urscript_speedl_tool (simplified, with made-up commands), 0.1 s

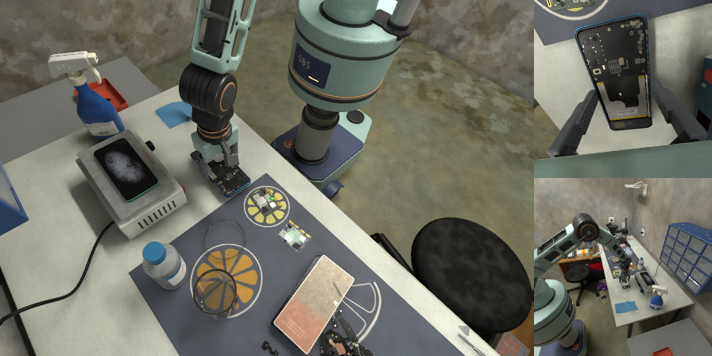R -77 553 384, 0 100 0, -75 1 -66, 72. Camera 579, 6 84 54, 100 -7 0

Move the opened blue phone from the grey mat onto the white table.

speedl(in_tool([0.001, 0.006, 0.036, 0.00, 0.00, 0.00]), a=5)
rq_move(51)
